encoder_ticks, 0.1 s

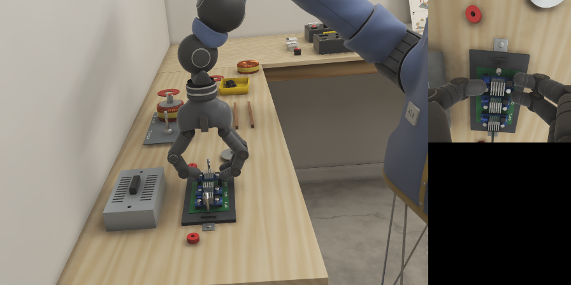R joints 132 16 -115 110 -65 34 11, 660 37 32, 0 0 -100, -99 14 0, 39, tips 0 -31 158, 15 30 161, -15 29 161. Torso joints 445. Camera 746 914 494, -10 -91 -40, -98 15 -9
3551,2226,743,3296,1310,2431,2170,39,0,-31,158,15,30,161,-15,29,161,445

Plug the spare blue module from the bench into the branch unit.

3540,2227,741,3301,1314,2419,2175,24,0,-13,150,15,9,150,-15,9,151,444
